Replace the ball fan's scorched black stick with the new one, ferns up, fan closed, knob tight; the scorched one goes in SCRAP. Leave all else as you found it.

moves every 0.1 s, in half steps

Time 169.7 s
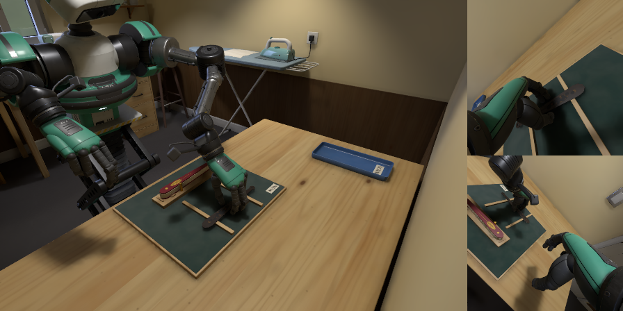C531 R423583367500600500592500461073t515503624i524590626m506591626r490541565l478539560e317543361 L494618381500600500422500562029t515475624i524431625m506431625r490460565l479461559e479548480

Lt500501500i499500500r500500501l500500501
L500500500i500499500
Lt500499500i500503500m500502500
Lt500496500i500505500m500504500
Li500505500m500504500
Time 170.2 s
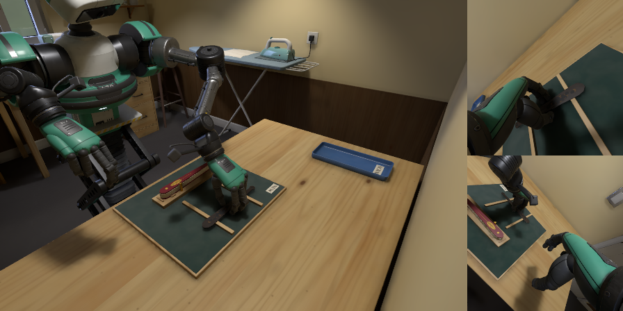C531 R423583367500600500592500461073t515503624i524590626m506591626r490541565l478539560e317543361 L495619381500600500422500562023t515473624i524435625m506434625r490460566l479461560e479549480

Lt500496500i500505500m500504500
Lt500497500i500505500m500504500
Lt500497500i500506500m500504500
Lt500501500i500500499m501504500
Lm500505500
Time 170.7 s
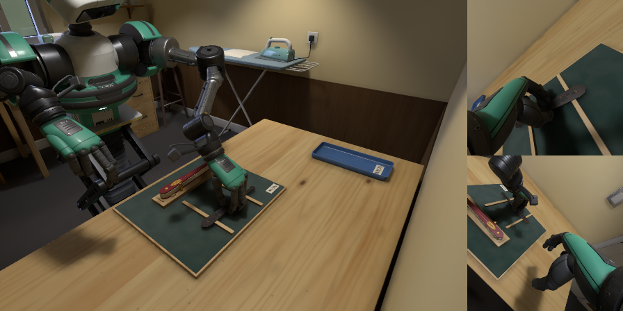C531 R423583367500600500592500461073t515503624i524590626m506591626r490541565l478539560e317543361 L495619381500600500422500562018t515472625i524439626m506439625r490460566l479461560e479549480

Lt500495499i499504499m500501499r500500499l500500499
Lr500500497l500500498
Lm500499499l501500497
L500498500r500500497
L500494500r500499498l500499498
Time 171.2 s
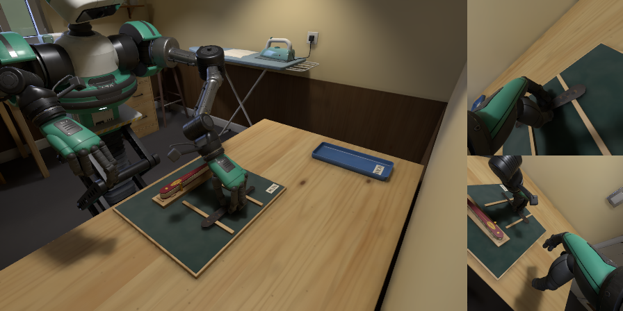C531 R423583367500600500592500461073t515503624i524590626m506591626r490541565l478539560e317543361 L495619381500600500422500562017t515471624i524440626m506439625r490460563l479461557e479549480

L500486500m500501500
L499478501
L499474501
L500472500
L500472500
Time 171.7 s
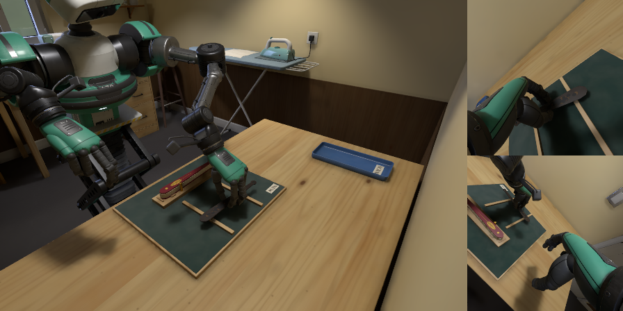C531 R423583367500600500592500461073t515503624i524590626m506591626r490541565l478539560e317543361 L495613381500600500422500562017t515471624i524440626m506438625r490459562l478460556e480547481

L500472500
L500472500e501482501
L500472500e501480501
L500472500
L499476501t502496499r500500499
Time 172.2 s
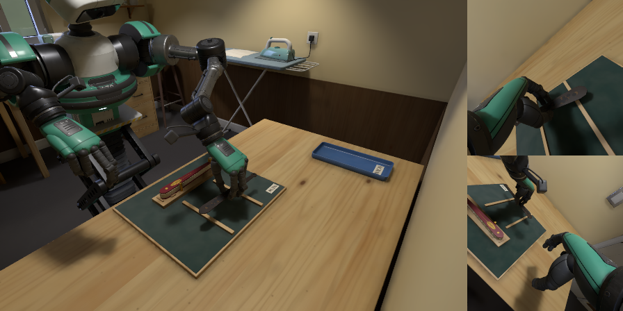C531 R423583367500600500592500461073t515503624i524590626m506591626r490541565l478539560e317543361 L495607381500600500422500563017t515471624i524440626m506438625r490459562l478460556e480543481

L500482500
hold
hold
hold
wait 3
B500502497
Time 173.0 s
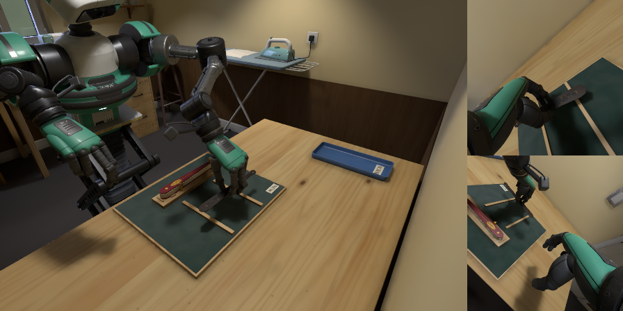C531 R423583367500600500592500461073t515503624i524590626m506591626r490541565l478539560e317543361 L495605381500600500422500563017t516471624i524440626m506439625r490459561l478460556e480542482

B499506490
B498514478
B497521465
B497529454
B496535444
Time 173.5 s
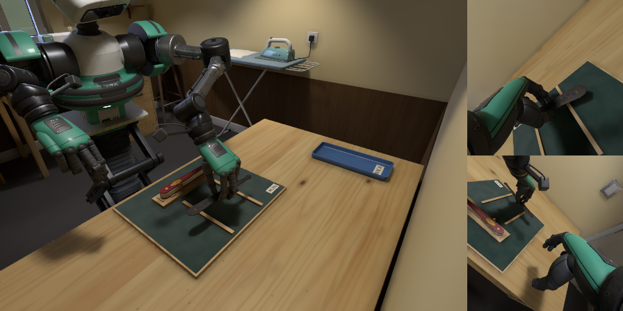C531 R416583370500600500587500451073t515503624i524590626m506591626r490541565l478539560e311543373 L488605376500600500429500570017t516471624i524440626m506439625r490459561l478460556e484542478

B496541435
L501500501 B496545426
B496549421
B496551417
B496553415
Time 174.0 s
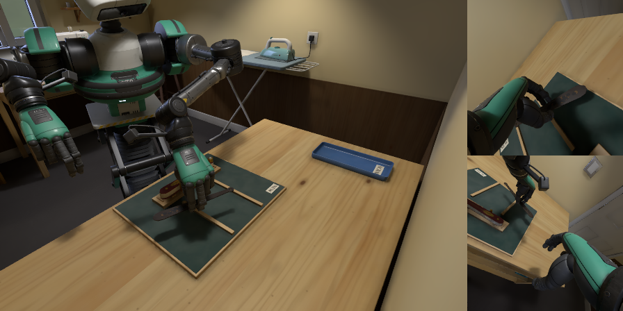C531 R400583381500600500572500430073t515503624i524590626m506591626r490541565l478539560e299543409 L471605368500600500450500587017t516471624i524440626m506439625r490459561l478460556e493542468

B496553415
B495552416
B496549420
B496545425
B496541433
